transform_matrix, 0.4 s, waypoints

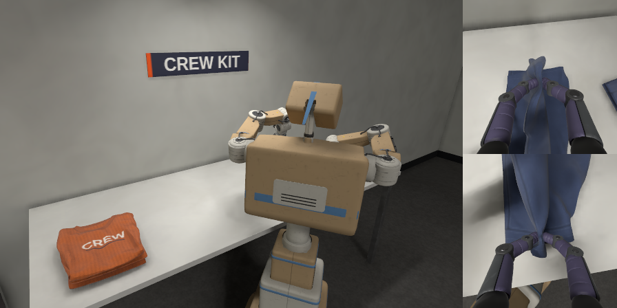R 402 32 887, 26 41 -88, 57 -80 -20, 1, tips 0 -7 145, 0 10 146. L 655 255 996, 61 29 -74, 60 -78 18, 0, tips 0 8 146, 0 -9 147. Base. Camera -1064 -91 1633, 87 33 -37, 35 -94 1
right matrix: 0.782 0.566 0.260 0.402 0.444 -0.799 0.405 0.032 0.438 -0.201 -0.876 0.887; gripper: 0.001; thumb: 0.000 -0.007 0.145; index: 0.000 0.010 0.146
left matrix: 0.524 0.599 0.605 0.655 0.554 -0.780 0.292 0.255 0.647 0.182 -0.741 0.996; gripper: 0.000; thumb: 0.000 0.008 0.146; index: 0.000 -0.009 0.147
base: 0.000 0.000 0.000

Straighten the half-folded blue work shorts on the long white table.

right matrix: 0.781 0.567 0.261 0.385 0.444 -0.799 0.405 0.044 0.439 -0.201 -0.876 0.887; gripper: 0.000; thumb: 0.000 0.019 0.129; index: 0.000 -0.027 0.121
left matrix: 0.524 0.600 0.604 0.638 0.554 -0.779 0.293 0.268 0.646 0.181 -0.741 0.997; thumb: 0.000 -0.007 0.139; index: 0.000 0.012 0.136
base: 0.014 -0.011 0.000
